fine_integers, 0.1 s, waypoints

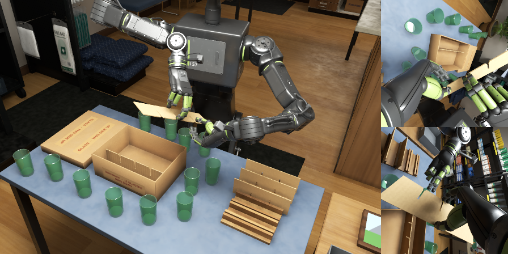R 466 4 339, 29 -26 -92, 66 76 -1, 61, tips 15 8 125, 23 83 126, 6 85 125, -10 41 58, -22 41 53. L 472 84 302, -62 -78 -2, -35 26 90, 20, tips 15 -29 125, 24 -64 125, 7 -64 125, -10 -40 66, -22 -39 59. Base. Camera 1361 344 981, -77 -24 -60, -33 95 3
46558,353,33910,9629,25838,-2082,6139,1481,795,12517,2345,8332,12560,642,8537,12519,-994,4148,5835,-2167,4099,5283,47227,8357,30244,13443,-8494,-1689,1969,1473,-2945,12466,2354,-6389,12540,650,-6438,12514,-964,-3991,6561,-2154,-3857,5912,0,0,0

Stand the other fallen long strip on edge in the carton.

46507,329,33970,9630,25837,-2080,5799,1482,1031,12522,2357,8366,12563,643,8347,12568,-1014,4085,5899,-2138,4100,5269,46045,6519,29929,13372,-8871,-1821,2000,1476,-2879,12464,2352,-6345,12539,648,-6444,12511,-968,-3983,6562,-2121,-3886,5841,-89,39,2
